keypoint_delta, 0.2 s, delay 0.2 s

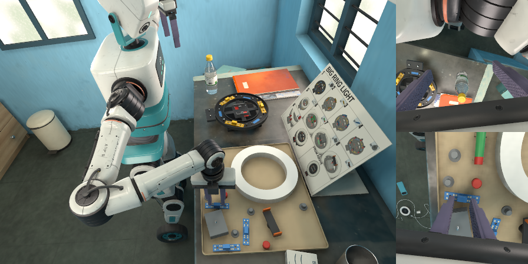R -22 742 391, 0 100 0, 100 0 -8, 33. L -169 447 1037, 0 100 0, -41 0 91, 128. Base. Camera 789, -8 71 70, 99 11 0

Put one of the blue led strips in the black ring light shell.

R501499500504501498493501499 L500500500 B500500500
